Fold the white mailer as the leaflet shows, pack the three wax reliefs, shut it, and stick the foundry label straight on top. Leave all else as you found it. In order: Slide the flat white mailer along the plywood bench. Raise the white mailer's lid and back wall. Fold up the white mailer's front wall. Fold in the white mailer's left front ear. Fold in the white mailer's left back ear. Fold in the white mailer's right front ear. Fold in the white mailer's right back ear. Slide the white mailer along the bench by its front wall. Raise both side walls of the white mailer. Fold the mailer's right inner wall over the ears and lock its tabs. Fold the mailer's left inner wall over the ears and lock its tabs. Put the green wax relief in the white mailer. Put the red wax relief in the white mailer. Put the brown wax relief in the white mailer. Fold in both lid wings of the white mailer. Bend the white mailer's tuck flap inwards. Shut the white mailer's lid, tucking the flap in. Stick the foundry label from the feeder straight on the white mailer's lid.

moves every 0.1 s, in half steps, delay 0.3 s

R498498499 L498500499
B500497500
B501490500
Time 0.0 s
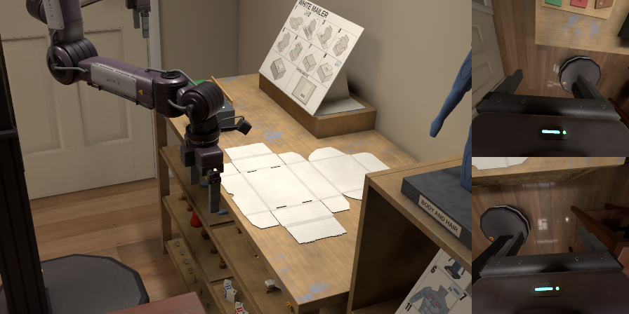C529 R485671516500600500538500408110e410613566 L421652749500600500538500408110e363613683

B503481499
B504472499
B505463499
B507455499
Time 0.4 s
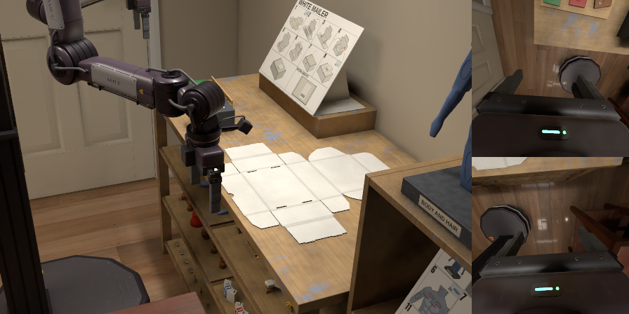C529 R486670514500600499538499408110e411613564 L422652747500600500538500408110e364613681

B508449498
B508445498
L498498499 B508442498
B508440498
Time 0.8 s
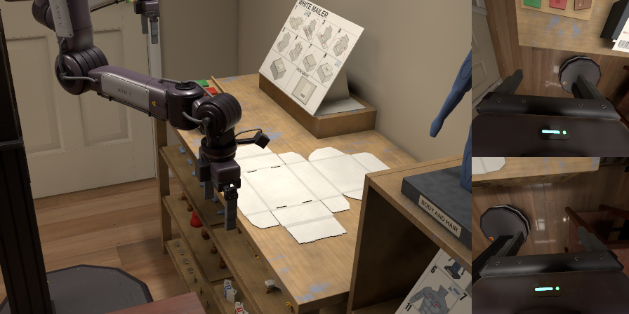C529 R495670498500600500538500407110e419613551 L432652731500600500538500407110e372613668

B508440498
B508441498
B508444498
B507448498
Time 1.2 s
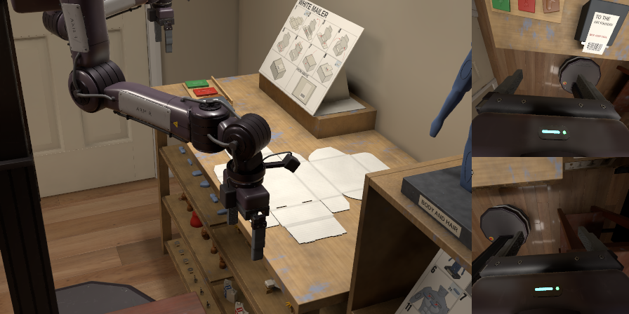C529 R508670475500600500537500407110e431613529 L446652708500600500537500407110e385613646

B506454499
B505461499
B505469499
B503478499
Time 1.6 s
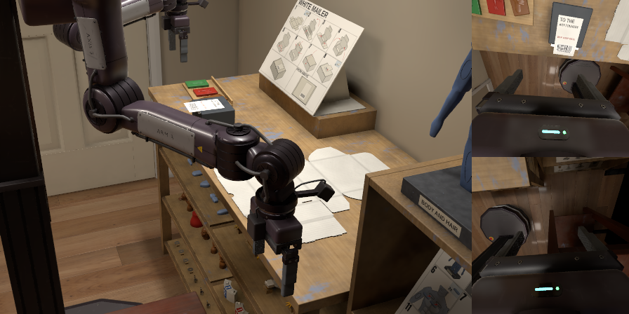C529 R519671452500600500537500407110e443613507 L459651686500600500537500407110e398613624

B502488500
hold
hold
hold
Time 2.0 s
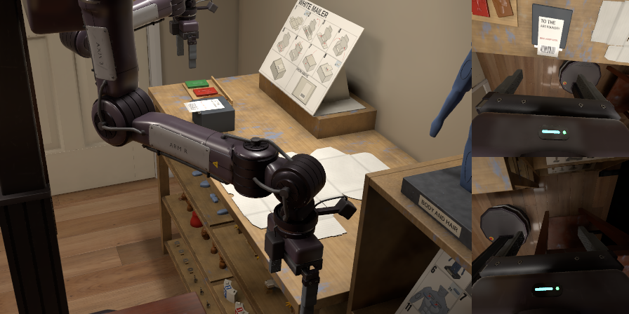C529 R525671441500600500536500407110e450613494 L465651675500600500536500407110e405613611

R498500499
hold
hold
hold
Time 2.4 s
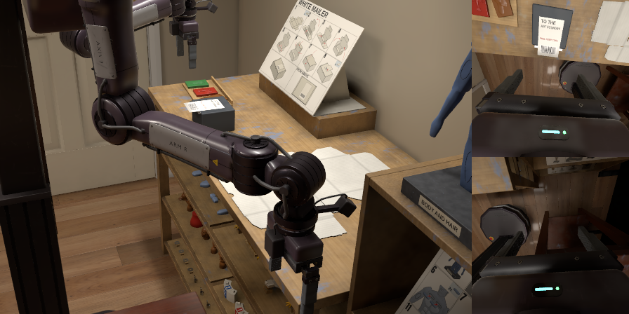C529 R525670442500600500536500407110e450613493 L465652676500600500537500407110e406613611

hold
hold
R514486551507498481476 L538494501505498485480
R528476595514498465500 L573486498508496471500
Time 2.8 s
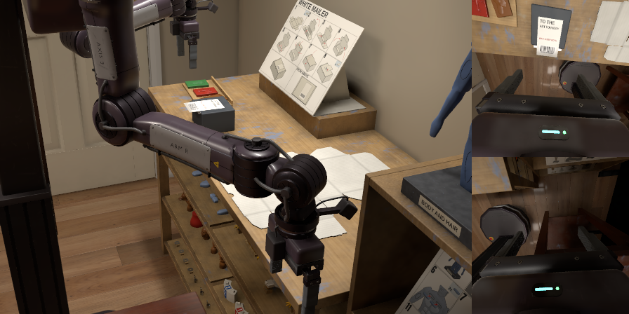C529 R525671442500600500536500407110e451613493 L465651675500600500537500407110e406613611

R523482572511498474500 L554490498505496479500
R508494524
R498498499501500498500 L499498497
Re506502489
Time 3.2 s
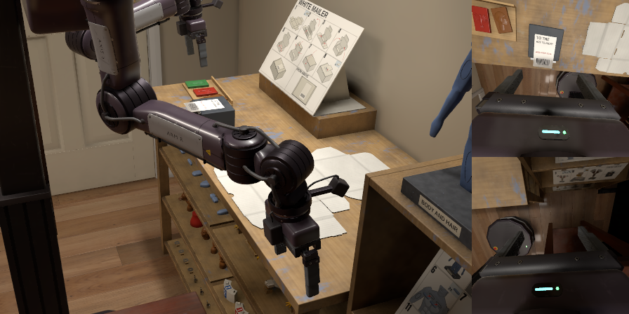C529 R529668454515599507537500407110e450613505 L475650675512599504538499408110e410613607

hold
Re509502482
Re511502481
Re511502481
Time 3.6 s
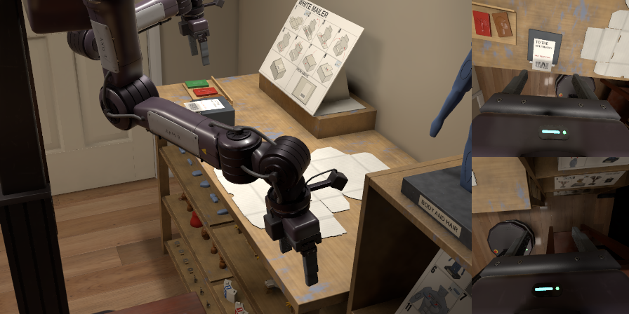C529 R530667455517598507538500407086e451612508 L476650675513599504539499408090e411613606

Re511502481
Re510500478
Re511500476
R500496511501500496476e505502485 L506498500501500496479
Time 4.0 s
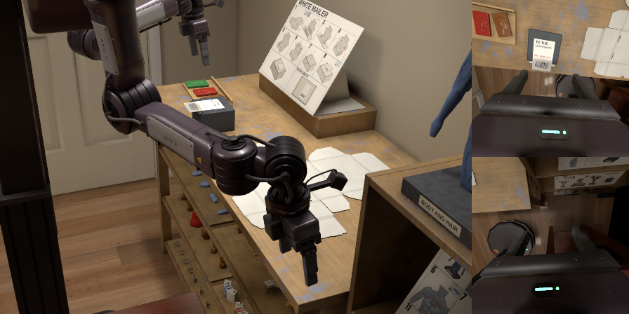C529 R530667455517598506538500407086e452612504 L476650675513599504539499408090e412613606

R516486557509498480500e487500525 L540492499506498483500
R528476590514496467500e470498544 L568486499509496474500
R519482566511498476500e474500527 L549490500507498481500
hold
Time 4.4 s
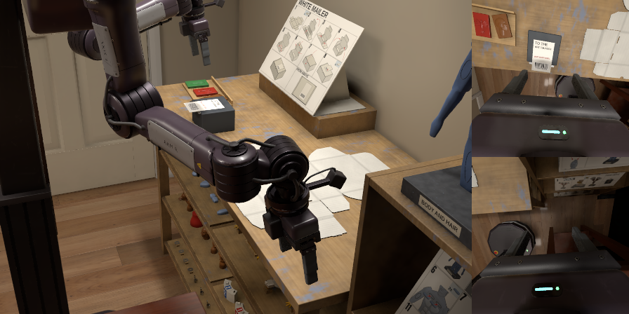C529 R530667457520598508538499407086e454613500 L478650675516599505539499408090e412613606

R498498499 Le504498489
hold
hold
hold
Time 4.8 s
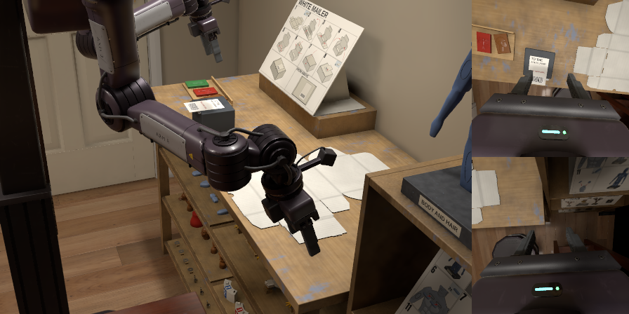C529 R534664469533593514539500408062e449613506 L486648676526596509540498408069e418612601

hold
Re488504473
R498498499e477506445
Re472504435
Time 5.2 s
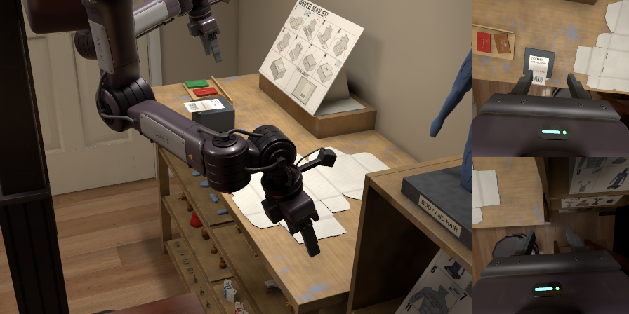C529 R534664468533593514539500408062e449612506 L486648675526596509540498408069e418612599

Re471500431
R498498499e470496424
R502496507501500496477e466490427 L506498500499498496480
R514486551507498479500e447490471 L539492499503498484500
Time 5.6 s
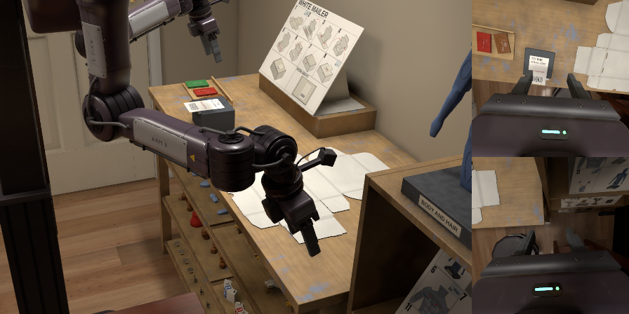C529 R534664468533593514539500408062e445613497 L486648675526596509540498408069e418612599

R526474590514496467500 L566486498507496473500e526494481
R518478568509498474500 L549490500507496481500
R505488527 L519496500
L502498501499500496500e502500505
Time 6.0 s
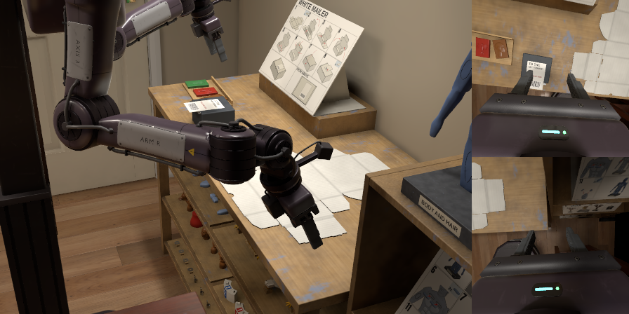C529 R536663476541589518540500408055e436611484 L492647675533594511541497409069e420611597

R499500497503500499476 L499498497501502498479e502500511
R509492529506498489500 L522492497503500491500e498502512
R525474581512496472475 L558486497506496477476e497500509
R534460609511498470500 L579478492507496473500
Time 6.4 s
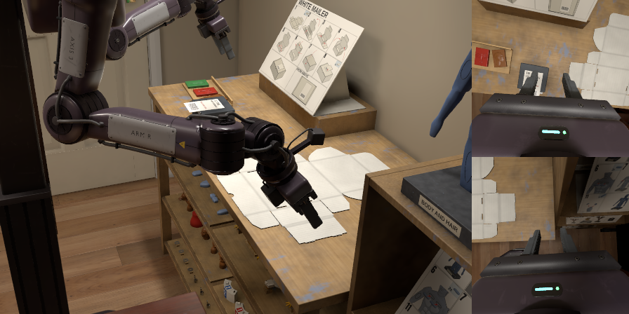C529 R538660482548585520540499408032e430611489 L496646675539591514542496409042e421611597

R537452613507500479500 L579474487506498477500
R527462581503500491500e497500516 L555478490503498486500e497502520
R510482533 L524488492502498494500e484504533
Le475504540
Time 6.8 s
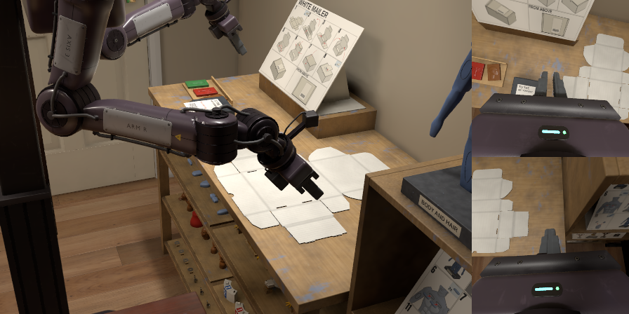C529 R543655499561575527541499409000e425610496 L510643674552584519543494410011e421611599

R495498496 Le476502545
Le479498548
Le478496552
Le477492553
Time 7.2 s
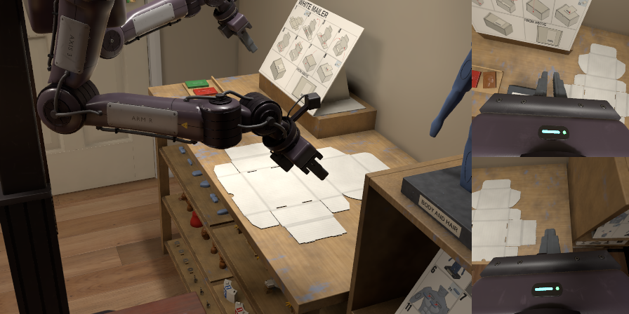C529 R546651507562573527541499409000e424610498 L515641673555581521543493410011e417612605

Le478490556
Le477486560
Le476482562
Le478478562
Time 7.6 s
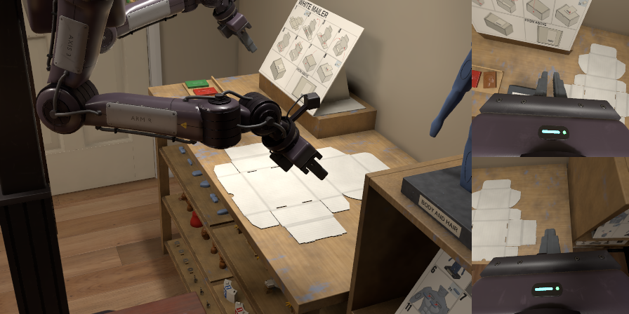C529 R546651507563573527541499409000e425610498 L515641673555581521543493410011e412611616

Le480474563
Le482470564
Le484466564
Le486460563
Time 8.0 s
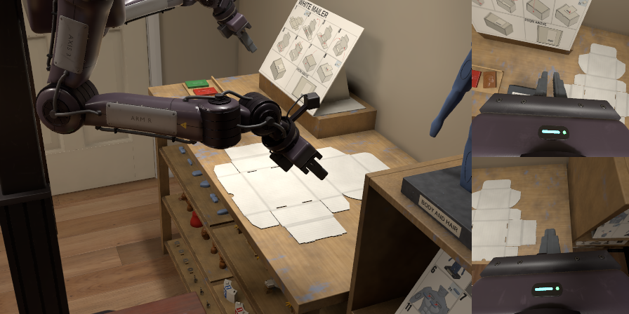C529 R546651507563573527541499409000e424610498 L515641673555581521543493410011e406608629

Le489456562
Le492454559
Le495452556
Le499450552
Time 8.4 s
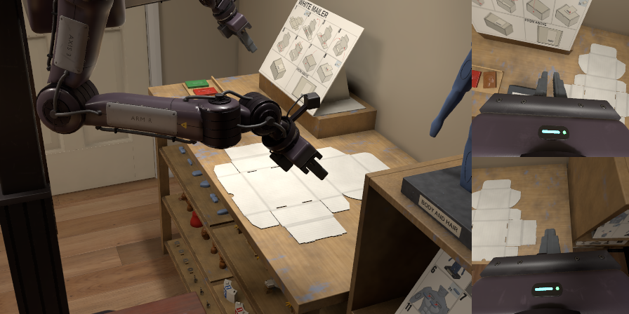C529 R546651507563573527541499409000e425610498 L515641673555581521543493410011e401600643

L499498497e502448547
Le504448544
Le508450539
Le509452535
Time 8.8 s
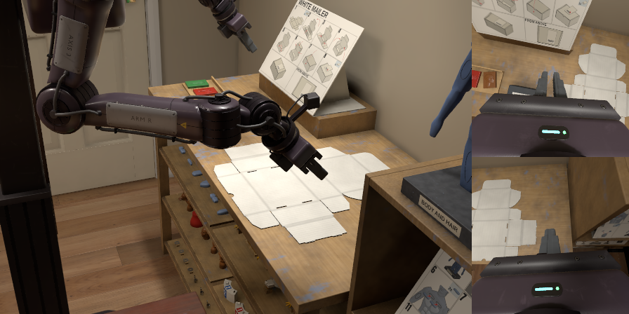C529 R546651507563573527541499409000e424610498 L515641673555581521543493410011e399589656

Le510454531
Le512456526
Le514458522
Le514460520
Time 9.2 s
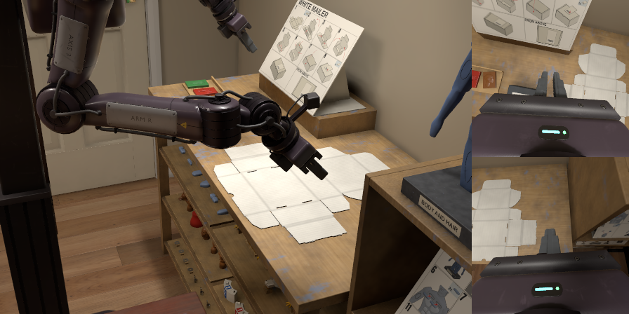C529 R546651507563573527541499409000e424610498 L515641673555581521543493410011e400578664

Le513464517
Re502500475
R501498498e500498439 L497498497
Re501494418
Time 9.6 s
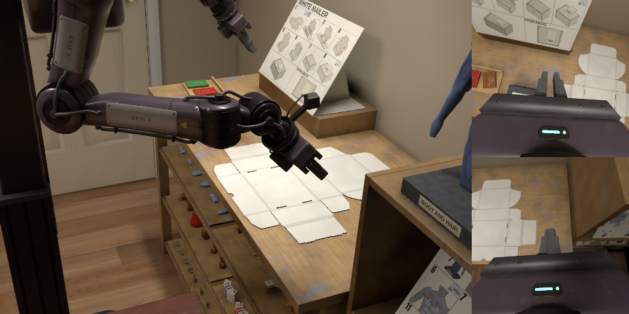C529 R546651507563573527541499409000e424610498 L515641673555581520543493410011e402568670

Re503490412
Re508486412
Re513480414 Le506496502
Re518476417
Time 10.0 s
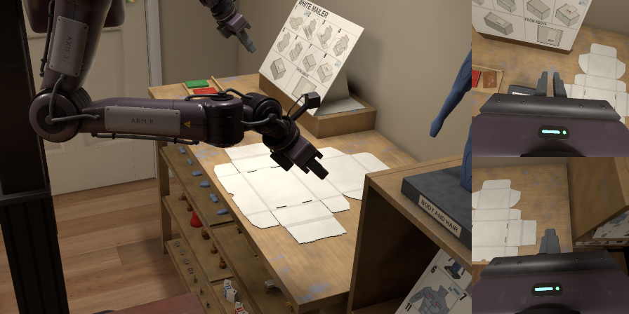C529 R546651507563573527541499409000e424609487 L515641673555581520543493410011e403566671

Re522472419
Re528468421
Re534464423
Re537460426
